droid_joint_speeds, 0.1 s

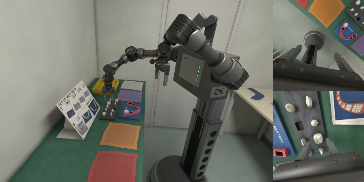R joints 86 40 -125 61 -55 14 49, 579 -475 879, 0 0 -100, 92 -39 0, 50. L joints 125 -6 -87 118 -71 29 -140, 313 -47 1213, 0 0 -100, 0 -100 0, 110. Torso joints 842. Base. Camera 804 818 1588, -32 -85 -43, -94 33 6

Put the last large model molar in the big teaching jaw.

[0.00, 0.00, 0.00, -0.01, 0.00, 0.01, -0.01, 0.55, 0.00, 0.00, 0.00, -0.01, 0.00, 0.00, -0.01, 0.00, 0.000, 0.000, 0.000, 0.00]
